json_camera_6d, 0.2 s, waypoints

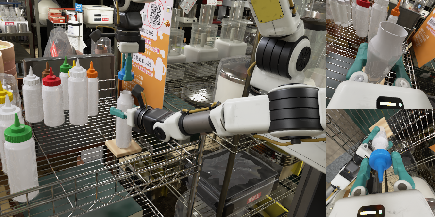R -102 -100 818, -9 91 40, -27 -41 87, 40. L -120 2 870, -70 -24 67, 71 -23 67, 46. Camera 500, 9 -91 -41
{"right": {"position": [-0.102, -0.100, 0.818], "rotation": [-0.960, 0.031, -0.280, -0.267, -0.412, 0.871], "gripper": 0.040}, "left": {"position": [-0.120, 0.002, 0.870], "rotation": [0.006, -0.945, -0.327, 0.711, -0.226, 0.666], "gripper": 0.046}}

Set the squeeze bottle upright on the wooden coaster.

{"right": {"position": [-0.104, -0.067, 0.833], "rotation": [-0.929, 0.068, -0.364, -0.359, -0.409, 0.839], "gripper": 0.024}, "left": {"position": [-0.120, 0.001, 0.870], "rotation": [0.012, -0.945, -0.327, 0.715, -0.221, 0.663], "gripper": 0.030}}
